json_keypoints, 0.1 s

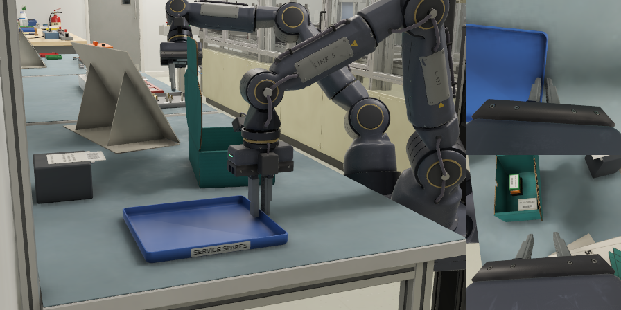R 550 -262 172, -1 56 -83, 100 1 0, 40. L 454 298 20, 0 0 -100, -98 -19 0, 10. Base. Camera 670 1343 397, -15 -96 -25, -99 15 0
{"right": {"points": [550.4, -329.7, 271.7, 519.6, -262.5, 172.5, 579.8, -262.0, 172.4]}, "left": {"points": [454.4, 297.6, 140.3, 439.2, 295.0, 20.3, 469.1, 300.7, 20.2]}, "base": [0.0, 0.0, 0.000]}

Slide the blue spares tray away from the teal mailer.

{"right": {"points": [550.5, -329.7, 271.6, 519.7, -262.6, 172.4, 579.9, -262.0, 172.4]}, "left": {"points": [454.4, 297.4, 139.9, 444.2, 295.8, 19.9, 464.0, 299.6, 19.9]}, "base": [0.2, 0.0, 0.000]}
